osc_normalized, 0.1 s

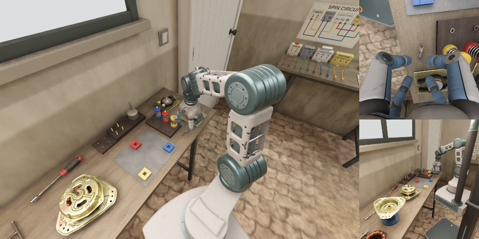R 454 -185 935, 8 -5 -100, 90 -43 10, 50, tips 0 -35 158, 35 0 157, 0 34 157, -34 0 158. Base. Camera 10 124 1532, 60 -34 -73, -49 -87 0

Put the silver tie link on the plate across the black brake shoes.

[-0.017, 0.037, -0.027, 0.007, -0.001, -0.077, 0.37, 0.000, 0.000, 0.000, 0.000, 0.000, 0.000, 0.000, 0.000, 0.000, 0.000, 0.000, 0.000, 0.000, 0.000, 0.000]
